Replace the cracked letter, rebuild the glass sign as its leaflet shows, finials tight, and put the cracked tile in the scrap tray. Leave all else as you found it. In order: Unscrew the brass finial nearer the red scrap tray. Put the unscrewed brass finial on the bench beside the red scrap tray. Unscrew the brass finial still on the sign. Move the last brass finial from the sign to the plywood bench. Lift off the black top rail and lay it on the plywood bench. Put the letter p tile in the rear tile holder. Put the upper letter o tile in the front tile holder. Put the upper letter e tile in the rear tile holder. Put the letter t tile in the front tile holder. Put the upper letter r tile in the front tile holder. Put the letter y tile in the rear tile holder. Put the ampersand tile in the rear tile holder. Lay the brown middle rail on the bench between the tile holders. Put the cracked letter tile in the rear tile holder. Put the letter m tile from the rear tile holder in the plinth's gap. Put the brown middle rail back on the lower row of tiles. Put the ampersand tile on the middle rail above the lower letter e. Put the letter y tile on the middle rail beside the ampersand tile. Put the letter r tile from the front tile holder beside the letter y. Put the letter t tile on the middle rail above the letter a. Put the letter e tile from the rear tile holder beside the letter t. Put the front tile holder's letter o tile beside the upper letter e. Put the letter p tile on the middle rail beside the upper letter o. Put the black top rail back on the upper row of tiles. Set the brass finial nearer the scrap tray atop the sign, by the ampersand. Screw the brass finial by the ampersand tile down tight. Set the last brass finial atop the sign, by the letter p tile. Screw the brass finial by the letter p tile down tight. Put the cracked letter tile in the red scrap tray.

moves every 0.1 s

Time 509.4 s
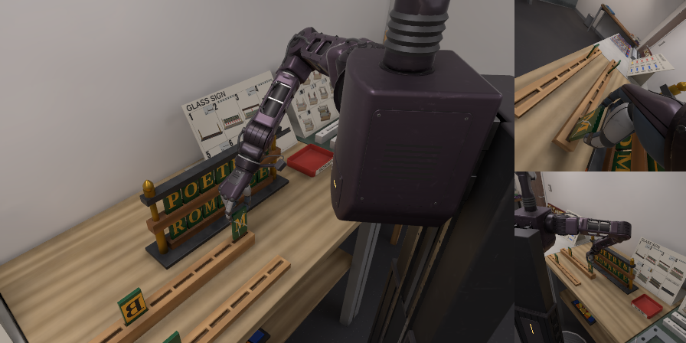C536 R486652420500600500433500426030t513509605i514567605m505537553r492534548l482534544e533568480

hold
R500499499
Rr499501499l500501499
hold
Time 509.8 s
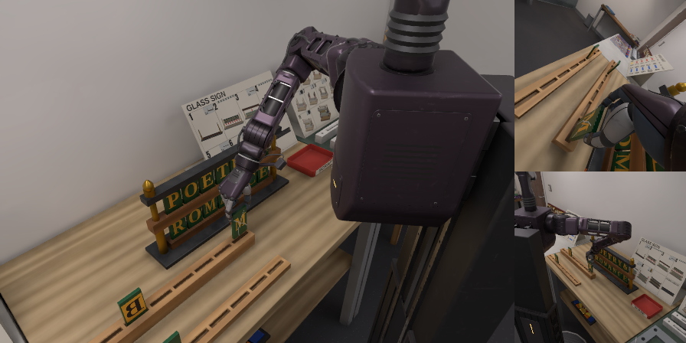C536 R486651420500600500433500426030t513509605i514567605m505538553r492535547l482535543e533568480

B498497497
B494489490
B488478480
B481467470
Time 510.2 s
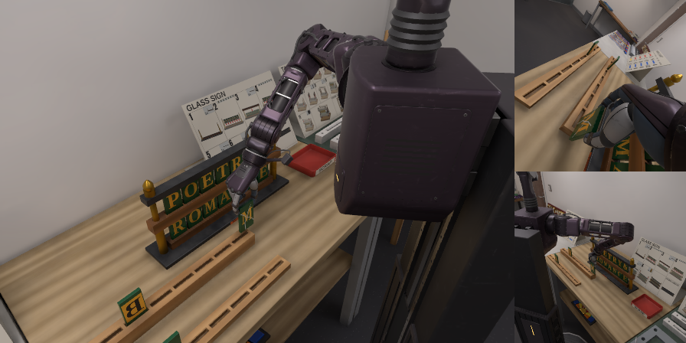C536 R493652428501600501430501429030t513509605i514567605m505538553r491535547l482535543e540568485

B476459463
B473454457
B472452455
B472452456
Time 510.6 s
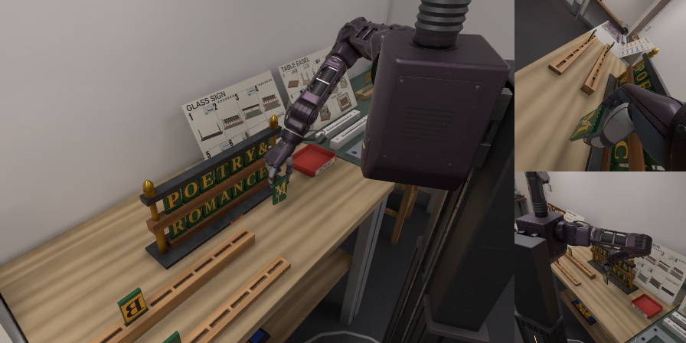C536 R518652456500600500421500439030t513509605i514567605m505538553r491535547l482535543e570568505

B474456459
B478463465
B484471473
B490481483
